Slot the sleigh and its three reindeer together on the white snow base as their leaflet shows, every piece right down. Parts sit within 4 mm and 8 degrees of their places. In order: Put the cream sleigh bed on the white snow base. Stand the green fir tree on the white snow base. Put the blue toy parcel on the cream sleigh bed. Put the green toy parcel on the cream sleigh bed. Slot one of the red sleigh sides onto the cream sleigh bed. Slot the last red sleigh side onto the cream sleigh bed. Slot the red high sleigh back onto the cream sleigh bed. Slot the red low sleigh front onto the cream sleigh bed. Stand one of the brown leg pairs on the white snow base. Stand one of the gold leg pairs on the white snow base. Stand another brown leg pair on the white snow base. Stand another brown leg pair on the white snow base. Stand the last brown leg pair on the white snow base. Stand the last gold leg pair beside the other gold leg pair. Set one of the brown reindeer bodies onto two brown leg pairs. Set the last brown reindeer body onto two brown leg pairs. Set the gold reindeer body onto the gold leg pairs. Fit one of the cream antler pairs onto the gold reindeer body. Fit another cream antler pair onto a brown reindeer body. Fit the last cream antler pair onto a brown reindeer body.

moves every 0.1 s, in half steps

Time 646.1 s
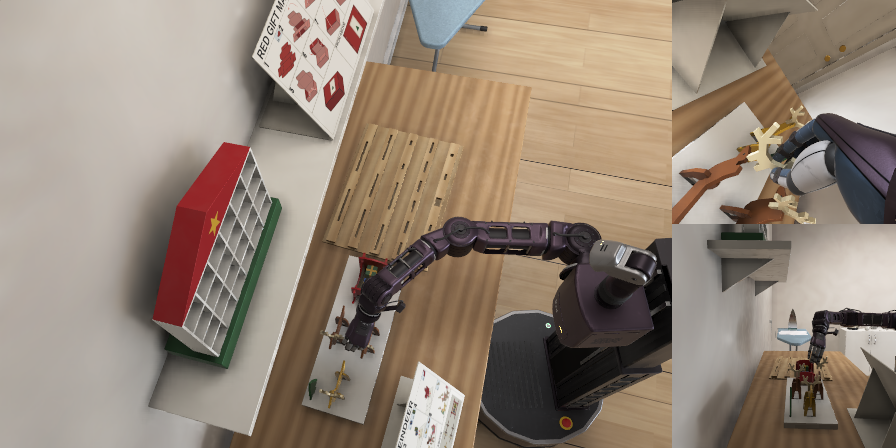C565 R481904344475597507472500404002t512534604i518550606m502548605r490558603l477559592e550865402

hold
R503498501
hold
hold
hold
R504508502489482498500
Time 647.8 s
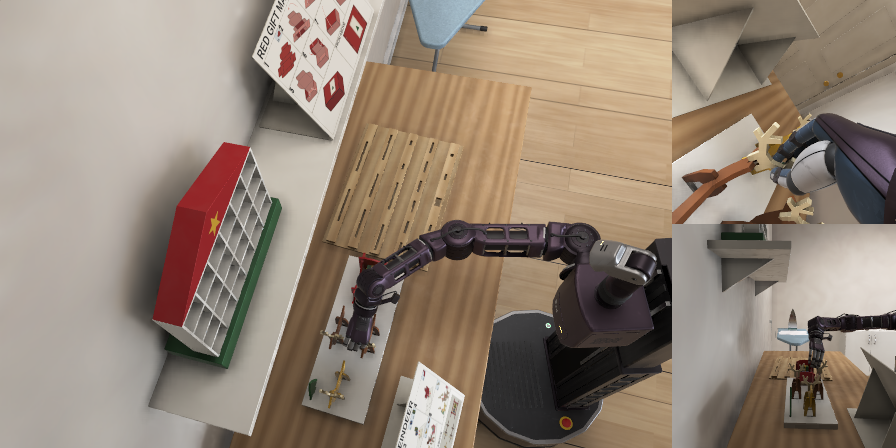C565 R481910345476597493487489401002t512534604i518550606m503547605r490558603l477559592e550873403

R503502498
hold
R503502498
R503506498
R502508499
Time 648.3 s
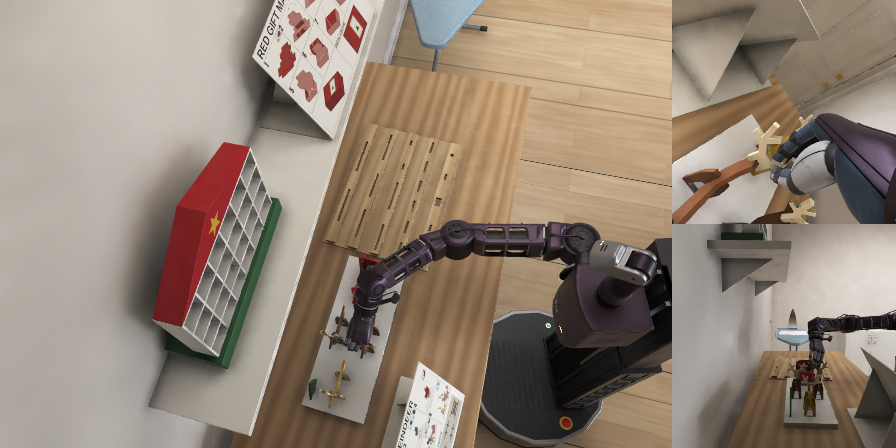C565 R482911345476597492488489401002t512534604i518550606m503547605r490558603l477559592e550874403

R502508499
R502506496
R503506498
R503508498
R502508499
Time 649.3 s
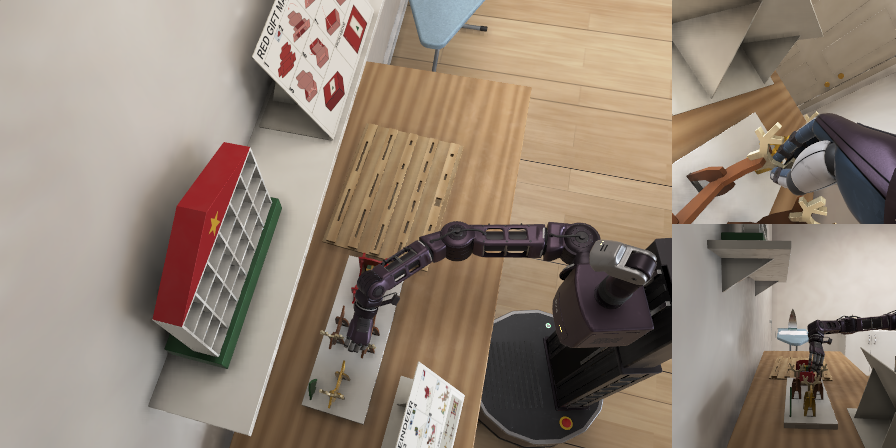C565 R481914345476597492488489401002t512534604i518550606m502547605r490558603l477559592e551875403

Rt496483499i500508500m500508499
Rt497482499i500508500m500508499
Rt499492500i500503500m500506500
Rt500501501i500499500m500503501
Rt500505501m501500501
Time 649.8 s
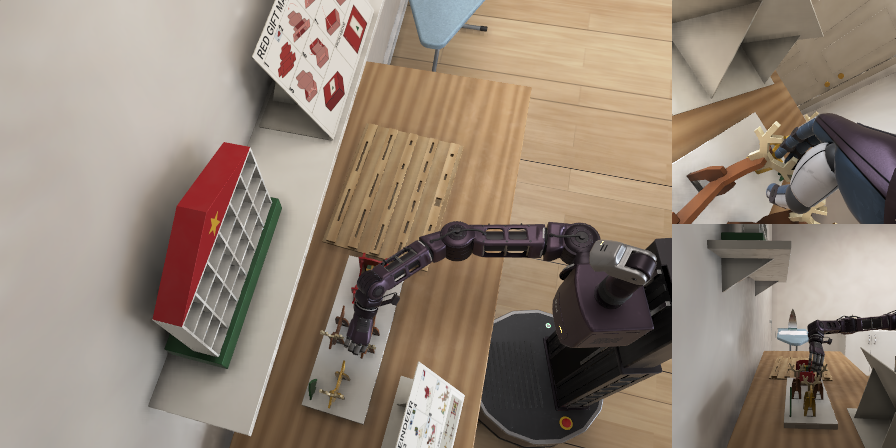C565 R481914345476597492488489401027t509519603i518558606m502558604r490558603l477559592e551875403

hold
hold
hold
R502484496t504493500i500506499m500506500r500505500l500506500
R503466498t504489500i500510499m500510500r500509500l500508500e499476503
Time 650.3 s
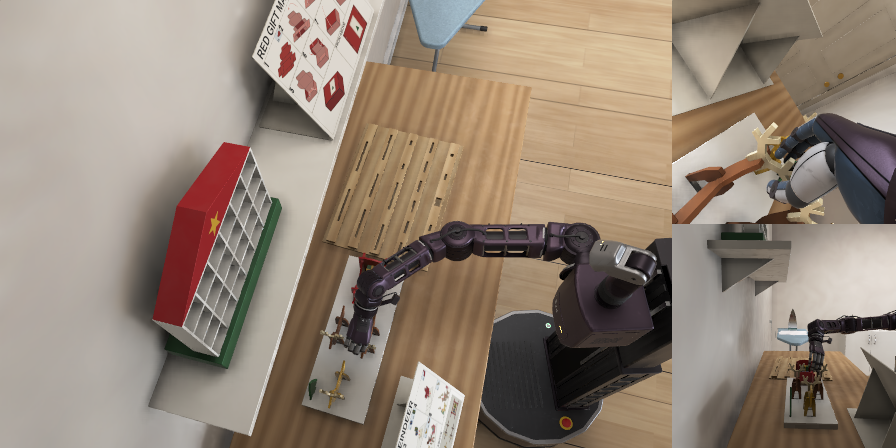C565 R481912345476597492488488401027t511520604i518559605m503560605r490561603l477562592e551875403

R506446501t503490501
R513436513l500505500
R540448543
R569464575
R585482592e545494640
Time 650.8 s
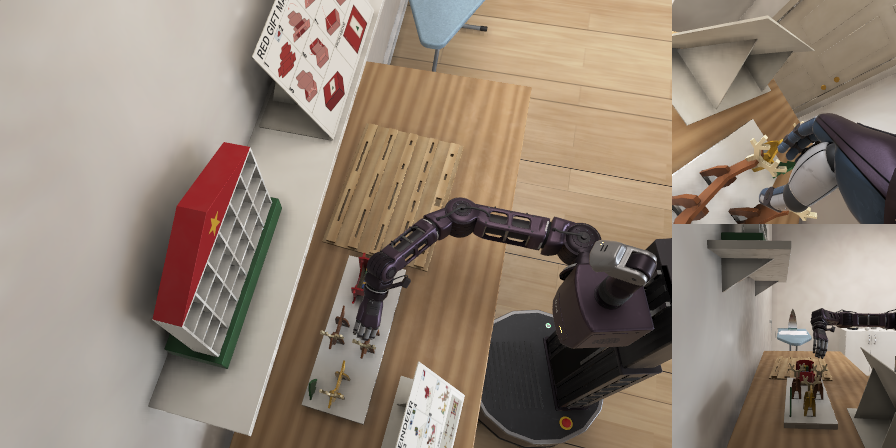C565 R491900355475596492488489401042t513512605i518567605m503567605r490567603l477569592e553869418

R583488586e551496620
R569494567e549496592
R550498546
R525498524
R510500508
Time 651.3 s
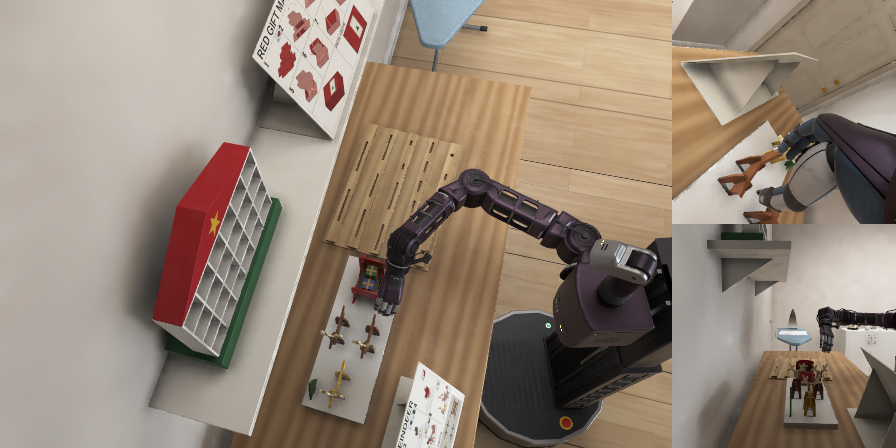C565 R503899369475597492488488401042t513512605i518567605m503567605r490567603l477569592e563868439

hold
hold
hold
R503498498
hold
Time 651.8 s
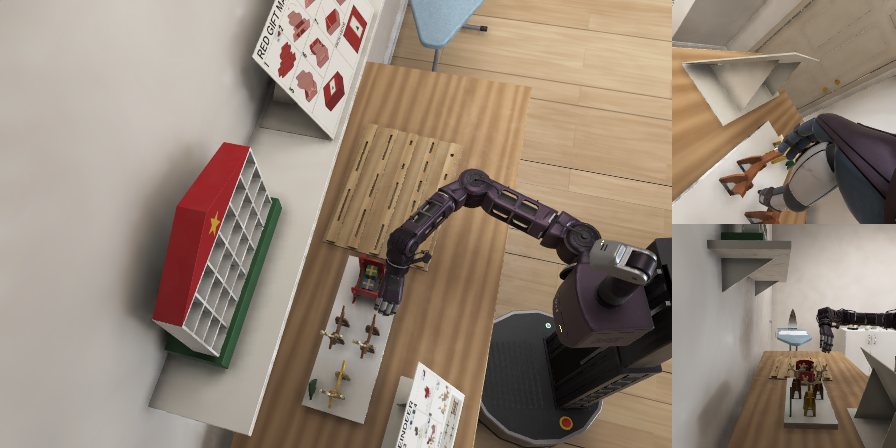C565 R503899369476597492488489401042t513512605i518567605m503567605r490567603l477569592e563868439

hold
hold
hold
hold
hold
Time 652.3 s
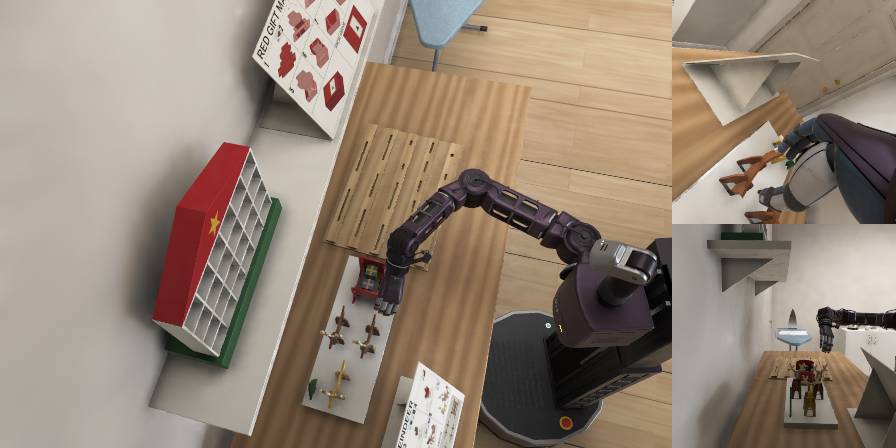C565 R503899369476597492488489401042t513512605i518567605m503567605r490567603l477569592e563868439

done
